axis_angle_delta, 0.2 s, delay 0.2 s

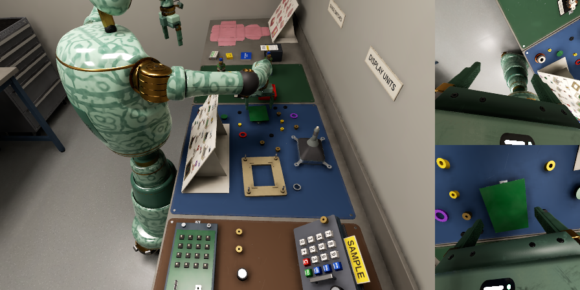R 564 -229 61, -1 0 -100, -77 64 1, 110. L 391 205 337, 0 0 -100, 0 -100 0, 110. Base. Camera -249 -892 848, 43 55 -71, 75 -66 -5

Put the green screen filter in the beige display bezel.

right position: 0.1 0.0 -1.5; rotation: -0.03 -0.27 -0.96 1.6
left position: 0.0 0.0 0.0
base: 0.0 0.0 0.0
